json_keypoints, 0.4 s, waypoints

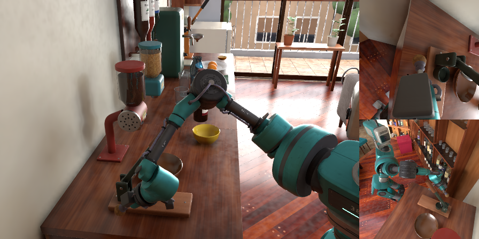R 440 -474 971, 37 -62 -69, -32 -78 53, 0. Camera 715 172 1603, -54 -71 -45, -80 60 -1
{"arm": {"points": [396.2, -399.5, 1054.6, 443.7, -466.1, 966.2, 437.3, -481.8, 976.8]}}

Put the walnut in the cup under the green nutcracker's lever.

{"arm": {"points": [297.3, -407.8, 1065.5, 361.4, -476.0, 989.9, 358.5, -490.6, 1003.2]}}
